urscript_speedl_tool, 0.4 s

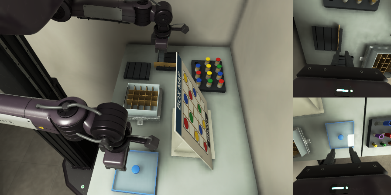R -95 566 203, 0 100 0, -11 0 -99, 46. L 35 620 674, -1 100 -1, -13 -1 -99, 16. Base. Camera 708, -4 80 59, 100 5 0

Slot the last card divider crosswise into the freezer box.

speedl(in_tool([0.000, 0.000, 0.000, 0.00, 0.00, 0.00]), a=5) # right
rq_move(149) # right
speedl(in_tool([0.010, -0.032, 0.049, 0.01, 0.02, 0.00]), a=5) # left
rq_move(217) # left
set_base([0.000, 0.000, 0.000])
